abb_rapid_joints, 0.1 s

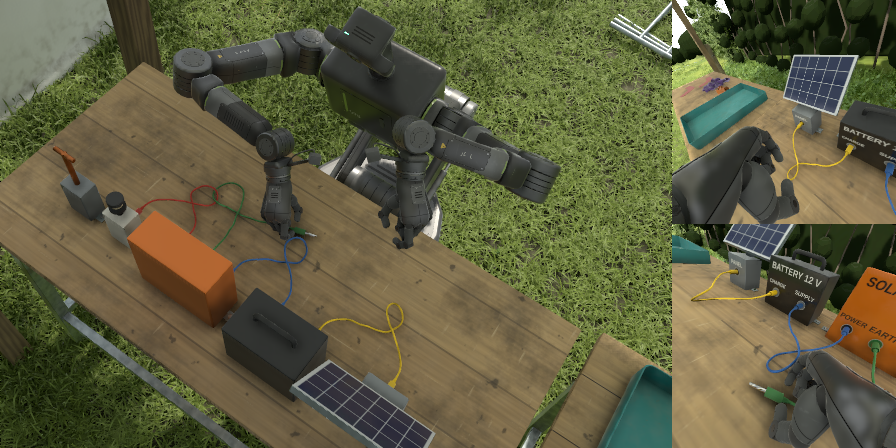R joints 119 32 -91 115 -109 59 -99, 508 33 14, -11 35 -93, 95 30 0, 15, tips 17 25 106, 17 68 108, 6 44 74, -10 40 66, -22 39 59. L joints 157 50 -97 104 86 -109 111, 518 280 248, 32 -19 -93, -50 -87 0, 15, tips 17 -26 106, 17 -68 108, 7 -43 74, -10 -40 66, -22 -39 60. Torso joints 109. Base. Camera 1232 537 1527, -45 -24 -86, -56 83 6
T_ROB_R: MoveAbsJ [118.7,31.8,-91.3,114.8,-108.7,58.9,-98.9], vmax, fine, tool0;
T_ROB_R: g_MoveTo 15.5;
T_ROB_R: Set_thumb [16.9,25.5,105.9];
T_ROB_R: Set_index [17.1,68.0,108.0];
T_ROB_R: Set_middle [5.8,43.9,73.7];
T_ROB_R: Set_ring [-10.0,40.2,65.6];
T_ROB_R: Set_little [-21.6,39.4,59.4];
T_ROB_L: MoveAbsJ [157.2,50.1,-97.0,103.8,85.6,-108.7,110.9], vmax, fine, tool0;
T_ROB_L: g_MoveTo 14.7;
T_ROB_L: Set_thumb [17.2,-25.9,106.2];
T_ROB_L: Set_index [17.1,-67.8,107.7];
T_ROB_L: Set_middle [6.6,-43.3,74.0];
T_ROB_L: Set_ring [-9.9,-40.3,66.4];
T_ROB_L: Set_little [-21.7,-39.4,59.8];
Set_torso [109.0];
Set_base [0.0,0.0,0.0];

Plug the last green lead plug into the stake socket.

T_ROB_R: MoveAbsJ [116.9,30.9,-92.2,115.1,-111.5,58.3,-97.1], vmax, fine, tool0;
T_ROB_R: g_MoveTo 15.8;
T_ROB_R: Set_thumb [17.0,25.4,105.9];
T_ROB_R: Set_index [17.1,67.6,107.9];
T_ROB_R: Set_middle [5.7,44.0,74.0];
T_ROB_R: Set_ring [-10.0,41.0,64.9];
T_ROB_R: Set_little [-20.8,39.0,59.4];
T_ROB_L: Set_thumb [16.4,-25.3,106.7];
T_ROB_L: Set_index [17.0,-67.7,107.7];
T_ROB_L: Set_middle [6.6,-44.1,73.4];
T_ROB_L: Set_ring [-9.9,-40.2,65.6];
T_ROB_L: Set_little [-21.5,-39.5,59.8];
